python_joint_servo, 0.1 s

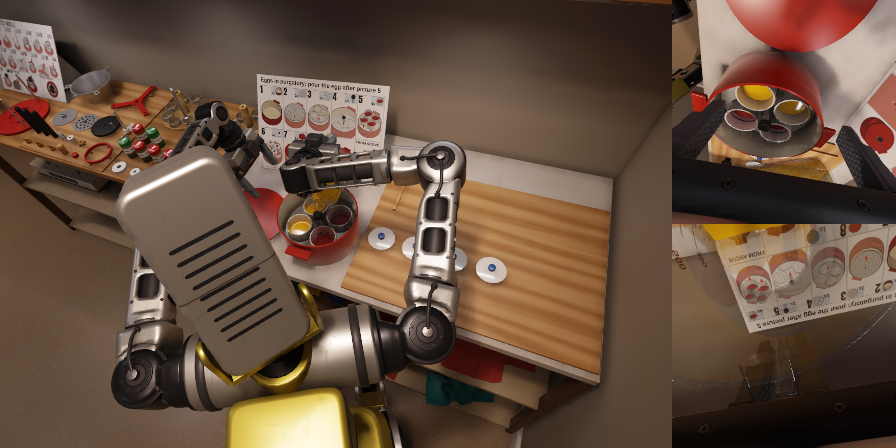R joints 106 23 -102 103 -143 95 -78, 583 -121 292, 86 -35 -37, 38 93 0, 22. L joints 99 5 -102 28 126 -93 -91, 585 63 199, -16 -34 -93, 91 -42 0, 110. Torso joints 380. Base. Camera -163 -129 964, 59 2 -81, -12 -99 -12
right.servo_j([1.857, 0.407, -1.786, 1.796, -2.503, 1.660, -1.367])
right.gripper.move(0.022)
left.servo_j([1.723, 0.084, -1.774, 0.493, 2.194, -1.625, -1.591])
left.gripper.move(0.110)
torso.move(0.380)
base.move(0.000, 0.000, 0.000)

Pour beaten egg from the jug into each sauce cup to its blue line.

right.servo_j([1.899, 0.388, -1.833, 1.832, -2.521, 1.686, -1.316])
right.gripper.move(0.000)
left.servo_j([1.725, 0.085, -1.774, 0.496, 2.194, -1.625, -1.589])
